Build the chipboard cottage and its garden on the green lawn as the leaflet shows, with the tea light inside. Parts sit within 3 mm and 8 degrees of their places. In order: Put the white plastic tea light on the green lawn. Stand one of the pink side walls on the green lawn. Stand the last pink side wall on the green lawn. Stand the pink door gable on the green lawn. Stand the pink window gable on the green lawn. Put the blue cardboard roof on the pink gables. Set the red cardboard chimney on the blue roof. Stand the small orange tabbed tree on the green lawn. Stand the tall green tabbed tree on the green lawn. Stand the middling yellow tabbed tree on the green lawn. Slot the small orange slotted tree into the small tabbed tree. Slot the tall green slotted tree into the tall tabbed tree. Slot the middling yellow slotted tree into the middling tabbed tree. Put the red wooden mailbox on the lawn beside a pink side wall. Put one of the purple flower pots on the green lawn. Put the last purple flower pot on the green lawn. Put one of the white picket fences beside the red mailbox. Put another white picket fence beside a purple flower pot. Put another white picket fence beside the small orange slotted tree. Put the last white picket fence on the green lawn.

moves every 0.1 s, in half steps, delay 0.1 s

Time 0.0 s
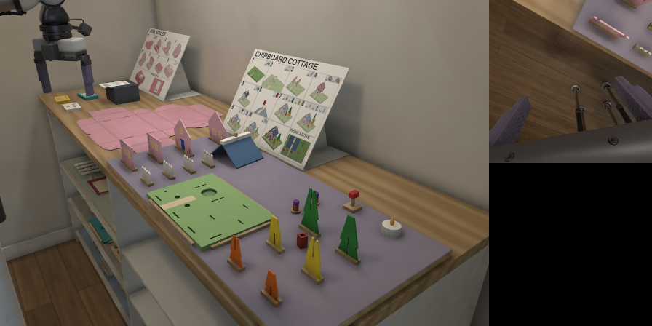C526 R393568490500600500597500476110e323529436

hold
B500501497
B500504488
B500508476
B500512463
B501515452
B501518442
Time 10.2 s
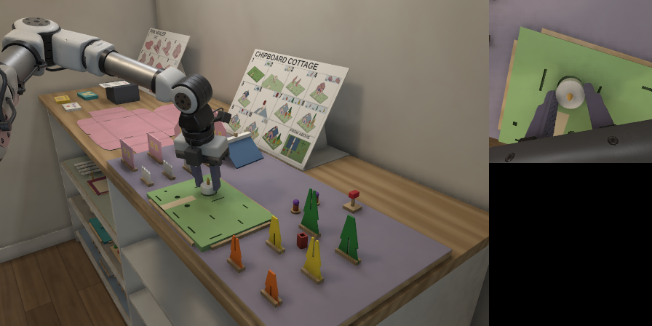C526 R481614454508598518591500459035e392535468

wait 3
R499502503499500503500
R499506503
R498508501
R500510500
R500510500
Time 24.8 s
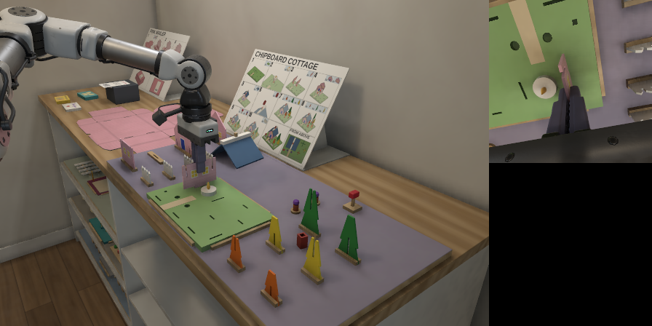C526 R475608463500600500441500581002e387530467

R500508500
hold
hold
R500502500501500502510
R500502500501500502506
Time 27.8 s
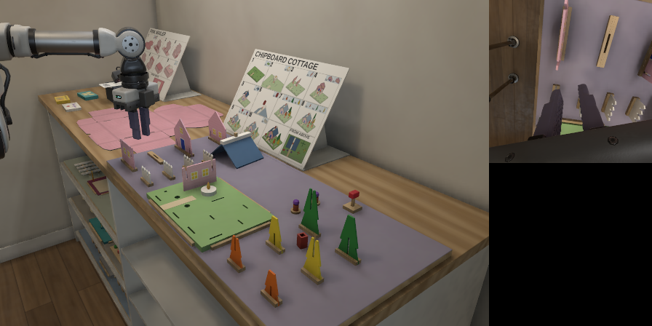C526 R434596490500600500556500583022e352535453

R439510539500552500500
R452520532500542500500
R473528518501524502500
R490528506
R500518500500502500500
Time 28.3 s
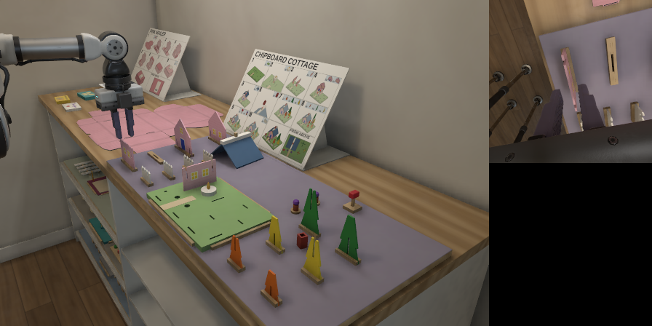C526 R422600498500600500581500559022e345539449

hold
R500500500
hold
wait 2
R500508500
R498516501
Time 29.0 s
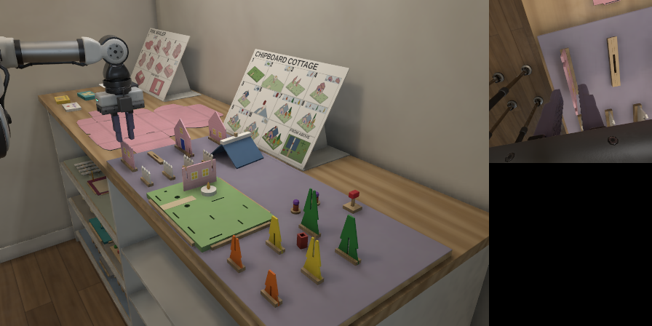C526 R422602498500600500581500559022e345540449

R498530501
R498540501
R500538500
R500526500
hold
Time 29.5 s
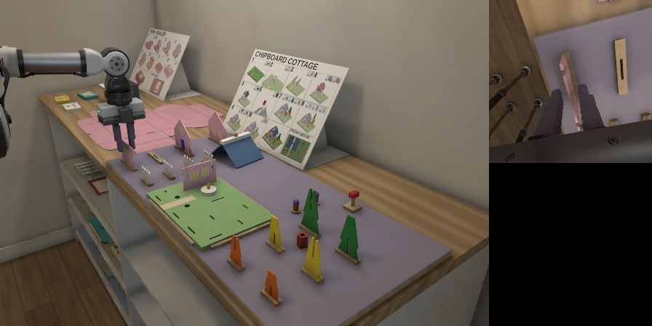C526 R421610498500600500581500559022e345544450

R502504499
hold
R500500500500500500478
hold
hold
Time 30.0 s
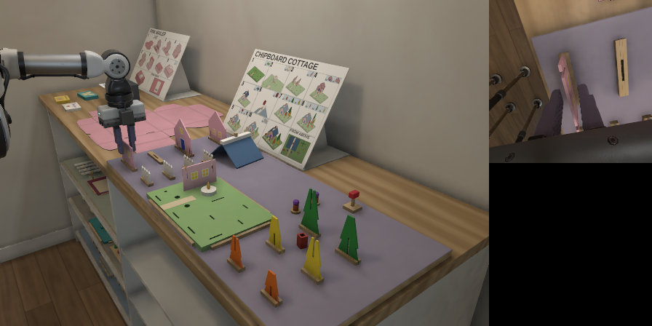C526 R422610498500600500581500559019e345545450

hold
hold
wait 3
R500490500
R502474499
R508452493500494500500e502482499
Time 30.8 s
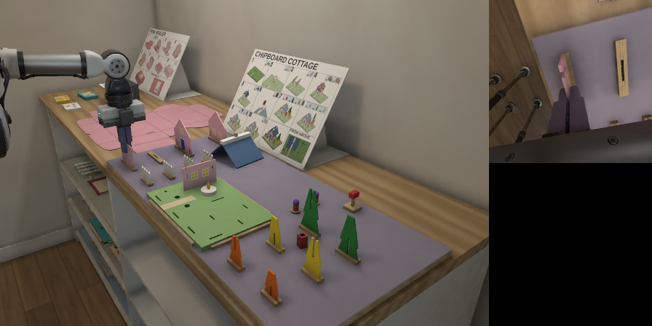C526 R422610498500600500581500559002e345544450

R519440485500486500500
R543442466500470500500
R570454449500454500500
R585466435498444501500
R586472433498440501500
